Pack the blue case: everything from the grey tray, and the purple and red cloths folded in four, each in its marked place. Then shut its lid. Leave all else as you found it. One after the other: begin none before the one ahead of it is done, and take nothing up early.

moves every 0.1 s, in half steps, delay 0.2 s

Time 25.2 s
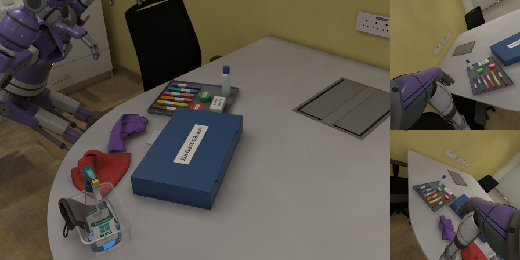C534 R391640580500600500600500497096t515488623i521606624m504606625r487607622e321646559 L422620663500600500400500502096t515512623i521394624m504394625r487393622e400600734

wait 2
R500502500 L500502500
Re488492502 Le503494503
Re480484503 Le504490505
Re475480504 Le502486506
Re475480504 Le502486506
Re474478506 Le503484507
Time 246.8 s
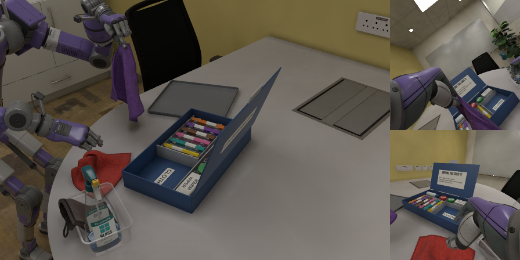C534 R414674494526583549594490467026t515518624i515576625m506543573r490540565e305640460 L433630570538582457445558561000t515462626i516447626m506455563r490457556e392668643

R514488563529482497500t500501500i500499500e529514507
R516488564530480496500t500502500i500498500
R517488563532480498500t500505499i500496499
R517488566530480499500t500502500i500498500
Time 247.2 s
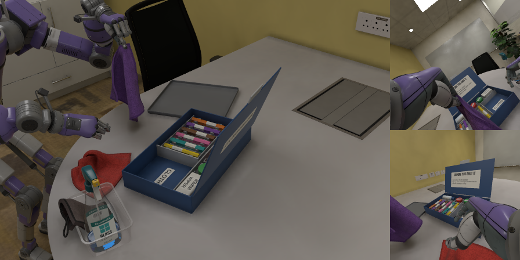C534 R417671508519570568597495478028t515517624i515576625m506543574r490540566e310642462 L433630570538582457445558561000t515462626i516447626m506455563r490457556e392668643

R517490566530482499500t500504500i500496500
R515490567530482499500t500501500i500500501
R513496574530482499500t500503500i500497500
R512502582530484499500t500508499i501492499m500500498r500500498e538540528
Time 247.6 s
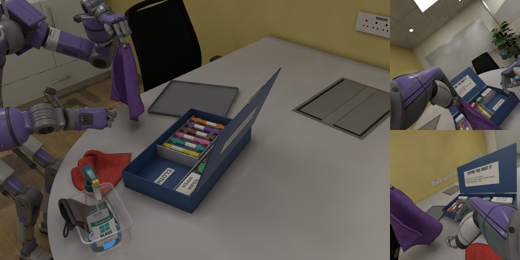C534 R420668523509553584600497491022t515521624i515573625m506543574r490540566e318649465 L433630570538582457445558561000t515462626i516447626m506455563r490457556e392668643

R508514591530490502500t499500500i500499500m500500501r500500501
R503522593527492504500t500498500m500500501r500500501
R498522578521494504500r500500501
R499516560514496502500
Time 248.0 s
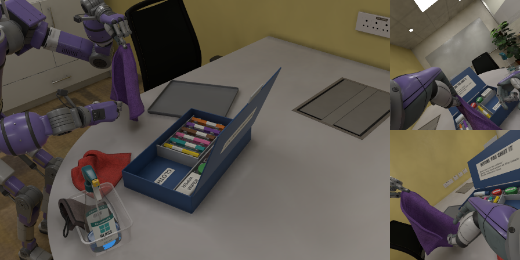C534 R422669541499534594600499501016t515525624i516569625m506543573r490540566e326657471 L433630570538582457445558561000t515462626i516447626m506455563r490457556e392668643

R499508531
hold
hold
hold
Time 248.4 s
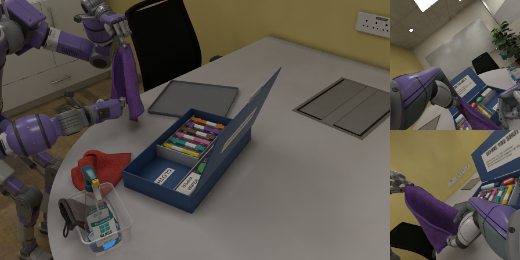C534 R421671551497526596600500504021t515522624i515572626m506543574r490540566e330664476 L433630570538582457445558561000t515462626i516447626m506455563r490457556e392668643

hold
R499504508
R499506518
R498508527501500502500
R498508530
R497510531
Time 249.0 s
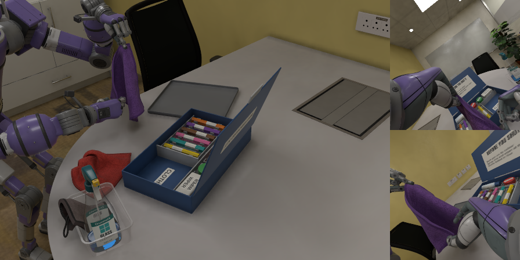C534 R421672553497526596600500504021t515522624i515572626m506543574r490540566e330664476 L433630570538582457445558561000t515462626i516447626m506455563r490457556e392668643

R498508530e510496502
R499508524
R499504518
R498504514
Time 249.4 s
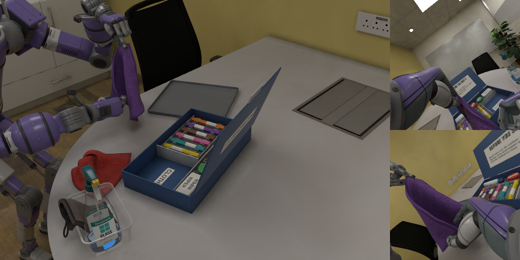C534 R421673559496526597600500504021t515522624i515572626m506543574r490540566e332664477 L433630570538582457445558561000t515462626i516447626m506455563r490457556e392668643

R499502508
R501502504
hold
R500500500
